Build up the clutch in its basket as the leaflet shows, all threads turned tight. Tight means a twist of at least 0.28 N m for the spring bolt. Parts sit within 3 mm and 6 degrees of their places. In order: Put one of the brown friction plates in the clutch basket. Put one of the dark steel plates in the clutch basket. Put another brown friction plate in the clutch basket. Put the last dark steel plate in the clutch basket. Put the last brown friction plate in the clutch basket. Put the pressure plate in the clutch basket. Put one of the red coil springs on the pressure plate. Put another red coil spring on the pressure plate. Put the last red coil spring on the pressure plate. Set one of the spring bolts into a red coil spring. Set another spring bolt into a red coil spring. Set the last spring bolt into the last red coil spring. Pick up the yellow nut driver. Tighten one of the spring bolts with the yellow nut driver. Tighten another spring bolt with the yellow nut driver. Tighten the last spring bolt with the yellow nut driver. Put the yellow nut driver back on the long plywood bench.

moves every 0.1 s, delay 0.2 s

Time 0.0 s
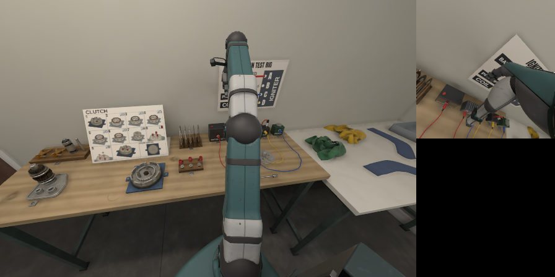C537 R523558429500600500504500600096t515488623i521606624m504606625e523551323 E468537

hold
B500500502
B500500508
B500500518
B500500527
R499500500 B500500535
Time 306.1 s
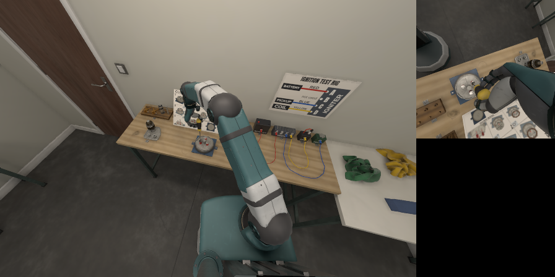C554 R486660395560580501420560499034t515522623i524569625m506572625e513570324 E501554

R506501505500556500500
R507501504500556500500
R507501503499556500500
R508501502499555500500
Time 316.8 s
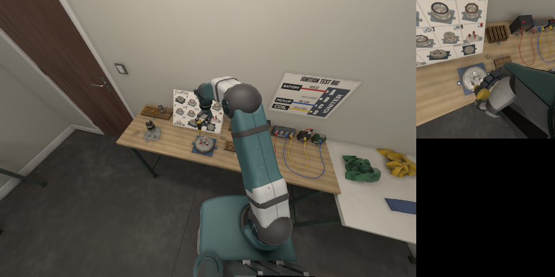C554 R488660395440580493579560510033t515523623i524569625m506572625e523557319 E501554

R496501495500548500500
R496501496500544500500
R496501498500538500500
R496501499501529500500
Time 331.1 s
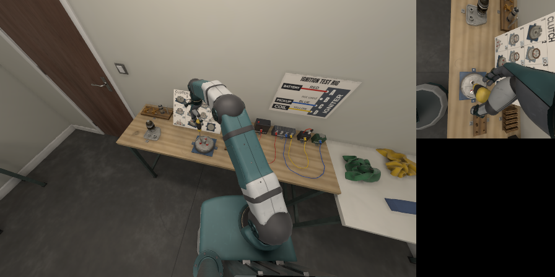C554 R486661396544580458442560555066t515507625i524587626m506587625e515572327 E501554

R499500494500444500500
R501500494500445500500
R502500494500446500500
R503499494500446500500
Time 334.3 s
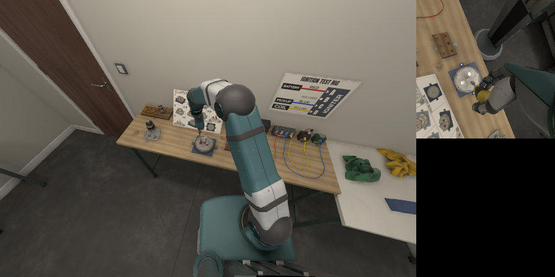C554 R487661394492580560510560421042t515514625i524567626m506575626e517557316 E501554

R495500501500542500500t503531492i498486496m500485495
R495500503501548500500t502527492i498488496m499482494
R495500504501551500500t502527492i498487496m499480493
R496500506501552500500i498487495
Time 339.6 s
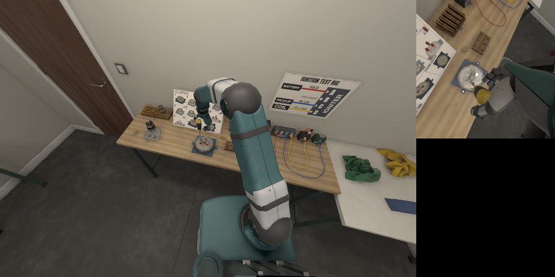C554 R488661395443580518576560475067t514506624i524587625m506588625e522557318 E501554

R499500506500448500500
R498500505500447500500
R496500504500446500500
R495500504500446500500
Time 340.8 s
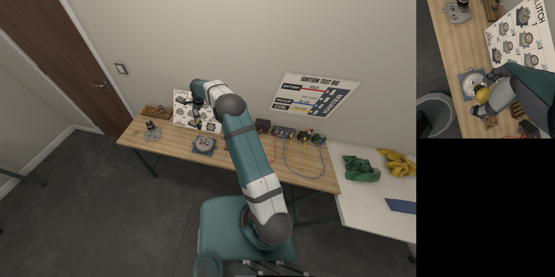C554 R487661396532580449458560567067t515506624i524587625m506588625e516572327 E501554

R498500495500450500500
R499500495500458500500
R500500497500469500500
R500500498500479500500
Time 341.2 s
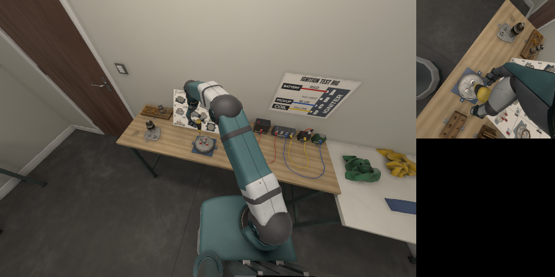C554 R486661395559580487422560517067t515506624i524587625m506588625e514570325 E501554

R500500499500490500500
hold
hold
hold
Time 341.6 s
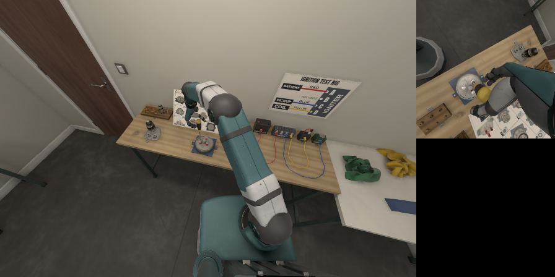C554 R486661395560580502420560497067t515506624i524587625m506588625e513569324 E501554

Rt500506500i500495500m500495500
hold
R500500500500501500500t500506500i500495500m500495500
Rt500505500i500495500m500495500
R500500500500501500500t500505500i500495500m500495500
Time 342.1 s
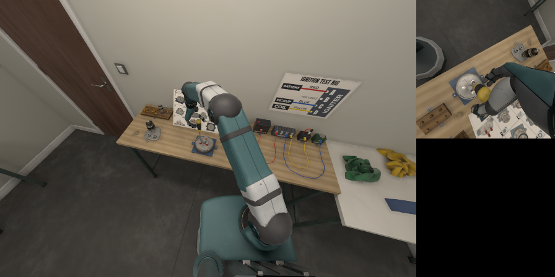C554 R486661395560580502420560497057t515511624i524583625m506583625e513569324 E501554

Ri500495500m500495500
R501500500500501500500t500504500i500495500m500495500
Rt500504500i500495500m500495500
Rt500504500i500495500m500495500
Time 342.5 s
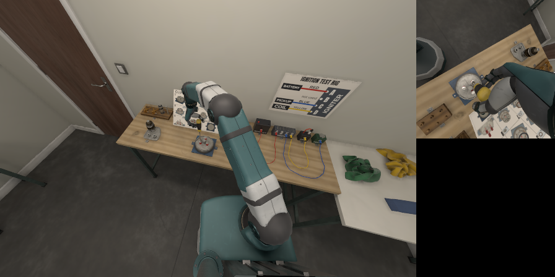C554 R486661395560580501420560498046t516516624i523577625m506577625e513569324 E501554

R500500500500501500500t500504500i500495500m500495500
Rt500499500i501500500m500495500
R500500500500502500500t500505499i500497499m500497499
R500500501500509500500t501520496i499491498m500492497
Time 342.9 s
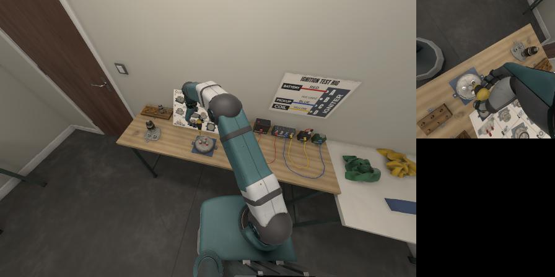C554 R486661395560580501420560499039t516519624i524572626m506572626e513569324 E501554

R501500502500519500500t502532491i498485496m500486494
R502501504500530500500t503531490i498483495m499482493
R503501504499540500500t503528491i498482495m499479492
R505502504499549500500t504526492m499478492
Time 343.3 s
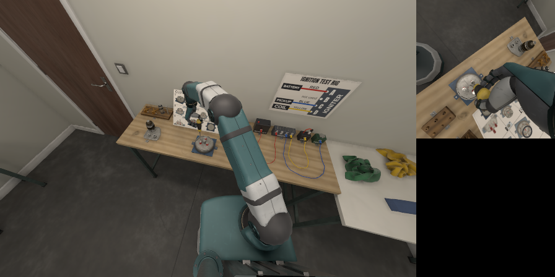C554 R486661395559580489421560515032t515526623i524571625m507574626e514570325 E501554

R506502504499555500500
R507502503498558500500i497482495
R508502502498559500500
R508502500498558500500
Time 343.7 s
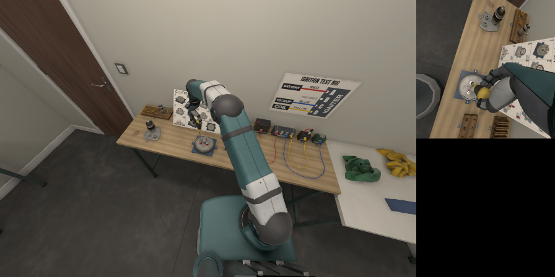C554 R486661396535581453452559565031t515526623i525570625m507574626e517571327 E501554

R509502498498557500500
R508502497497552500500
R506502497497545500500t508526492
R505502496497535499500
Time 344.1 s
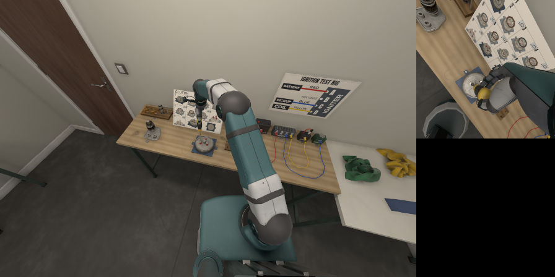C554 R487661396487581443515558580030t511526622i524569625m507574626e521566325 E501554

R503502496497525499500t510526492m498478491
R502502496497514499500
hold
R501502497497502499500t511526492m498477491
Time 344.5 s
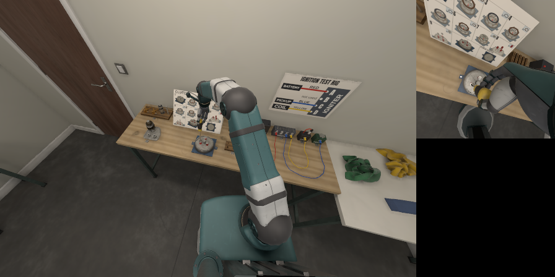C554 R488661396463581454548559565030t511526622i524568625m508574626e522563323 E501554

hold
hold
R501502497497512499500t512526492
R502502496497523499500
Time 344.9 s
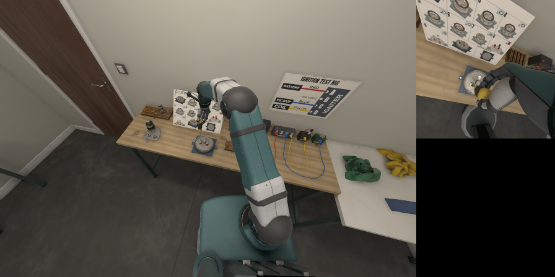C554 R488661396462581455549559564030t512526622i524568625m508574626e522563323 E501554

R503502495497522499500
R502502495496515499500
R500503497496509499500
R500503497t513526491
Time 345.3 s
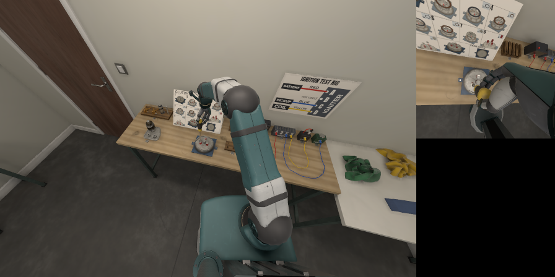C554 R488661396451580466563559550030t512526622i524568625m508574626e523561322 E501554

hold
hold
hold
R501503495496517499500
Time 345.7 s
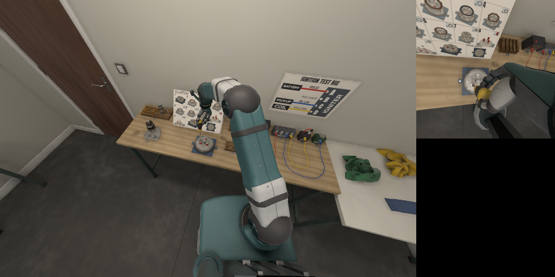C554 R488661396450580468565559548030t514526622i524568625m508574626e523561322 E501554

R502503494496531499500t512526492m497476490
R501503493496529499500
R500503494496521499500
R500503496496512499500
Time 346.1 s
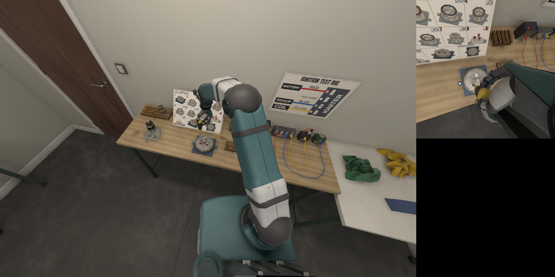C554 R488660396442580484575560526031t514526623i524568625m509575625e523559320 E501554

Rt514528491i497486496
hold
hold
R500503495497516499500
R500503494497529499500
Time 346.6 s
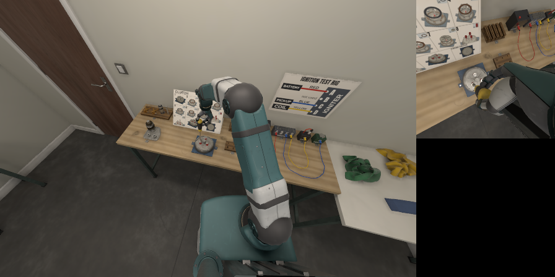C554 R488660396441580489577560519032t514525623i524567625m509575625e523558319 E501554

R499503493496528499500t516528491m496476492
R499503495496520499500
R499503496497511499500t517530490i497487496
hold
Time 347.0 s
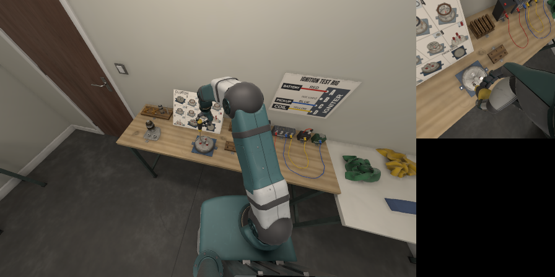C554 R488660396439579507579561495033t513524623i525567625m509576625e523556318 E501554

hold
Rt519531490
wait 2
R498503496497517499500t518531489m496475491
R497503494497530499500
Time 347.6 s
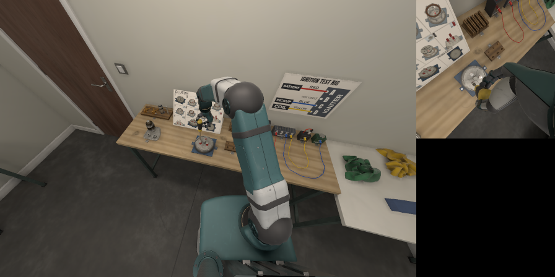C554 R488660395440579510579561491033t513524623i525567625m508576625e523556318 E501554

R497503494498529499500
R498503496498521499500
R498503497498512499500
hold
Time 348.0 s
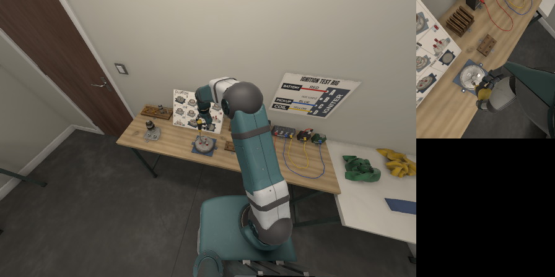C554 R488660395445579527572561467032t510524623i527567625m504576625e522555317 E501554

Ri495485495
Ri494483494m502481493
hold
hold
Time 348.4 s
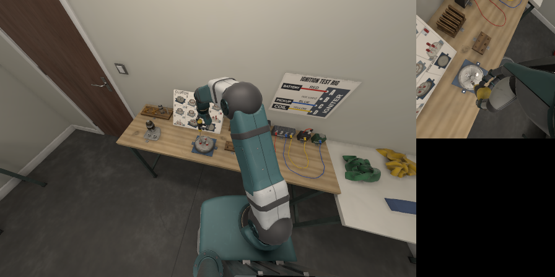C554 R488660395447580529570560462030t513525623i528569625m502571624e521556317 E501554

R498503499500515500500
R498503498500527500500
R497503497500526500500i493481494
R497503498500519500500t506528491i494485496m502484496
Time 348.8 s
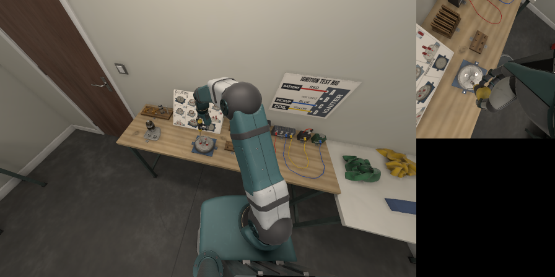C554 R488660395453580538562560450029t512526623i528569625m503571624e521555316 E501554

R498503500500511500500
hold
R499504501
hold
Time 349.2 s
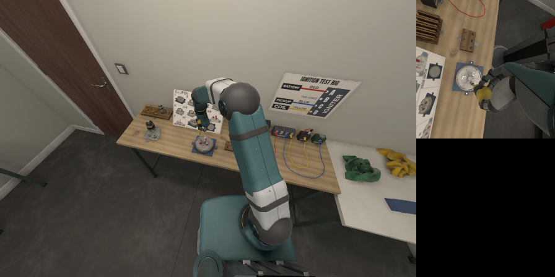C554 R488660394460581543554559440027t506528622i528569625m504572624e520556316 E501554

Rt511524493i494486496m502484496
Rt511525492
hold
R497504503t511520494i494488496m502486496
R495504504t510515497i494491497m502488497
R495504503t510510499i495493498m502490499
Rt509505501i495496499m502493500
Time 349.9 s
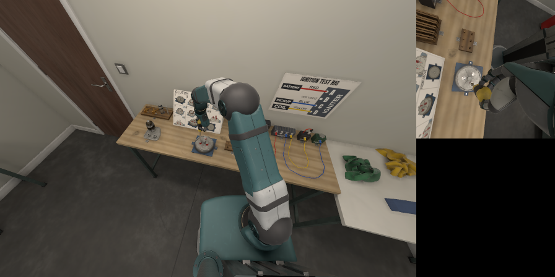C554 R487660395461581543554559439027t506528622i528569625m504572624e519556317 E501554

Rt509503500i495497499m502494500
Rt509506500i495496499
Rt509509499m501494499
Rt509510499i495495499m501493499
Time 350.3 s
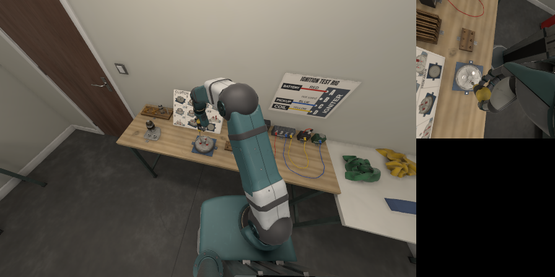C554 R487660395460581544554559440032t507523623i528569625m505572624e519556317 E501554

R499500501500500500500t509512498
Rt509513498i496494499m501492499
R499501501i495492498m501491498
Rt509513498m501490498
hold
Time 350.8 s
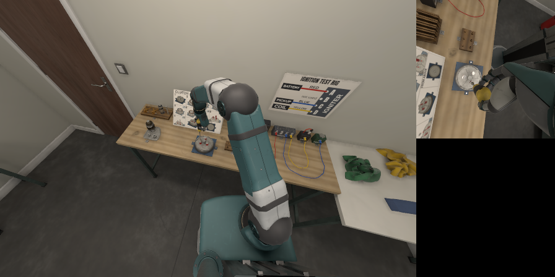C554 R487660394460581543554558440031t507525623i528570625m505572625e519556316 E501554

Rt510514497i495490497m501489497
R500500500500500500500t510515497m501488497
Rt510516496
Rt510517496
hold
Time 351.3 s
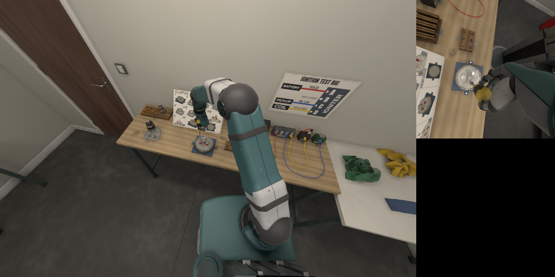C554 R487660394460582542555558440030t507526622i528570625m505572625e519556316 E501554

R500500500500500500500
Rt509511498i495492498m501490497
Rt509507500i495493499m501492498
Rt509508499m501491498
Rt509510499i496492499
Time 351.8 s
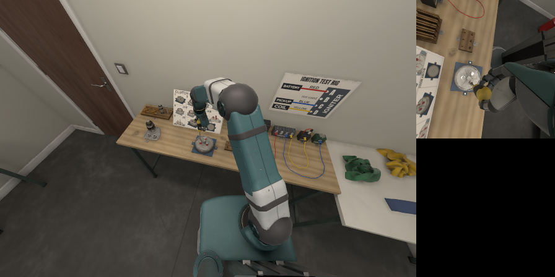C554 R487660394460582541556557440030t507526622i527571625m505573625e519557317 E501554

R500502501503497501500t509507499i496494498m501493498
R500504503504490502500t508496502i498503500m501503500
R500505504502483501500t506484502i497514500m501512500
R500504504501480501500t506483501i497516500m501515500
R501502504501481500500t506484500i498515500
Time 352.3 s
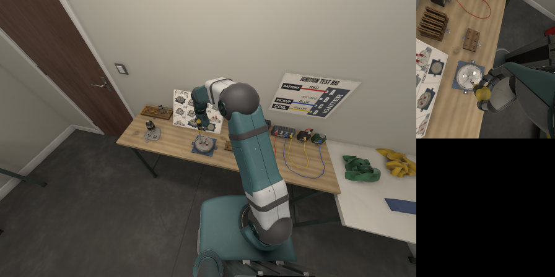C554 R487661395453580537563560450042t511519624i526575626m506576625e520556317 E501554

R502500501501484500500t502492500i499506500m500505500
R501499500500488500500t500498500i499501500
R500500501500493500500
R500499501500492500500t500501500
